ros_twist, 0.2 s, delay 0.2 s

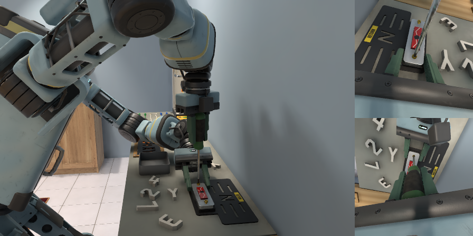R 456 -212 159, 1 0 -100, 93 36 1, 29. L 457 -212 20, -9 -86 -50, -99 10 -1, 42. Base. Camera 235 -927 381, 22 95 -22, 97 -23 -1

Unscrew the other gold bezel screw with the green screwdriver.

right_twist: {linear: {x: 0.000, y: -0.004, z: 0.005}, angular: {x: -0.02, y: -0.05, z: 1.90}}
right_gripper: {position: 0.000}
left_twist: {linear: {x: 0.000, y: 0.000, z: 0.000}, angular: {x: 0.00, y: 0.00, z: 0.00}}
left_gripper: {position: 0.030}
cmd_vel: {linear: {x: 0.000, y: 0.000}, angular: {z: 0.00}}
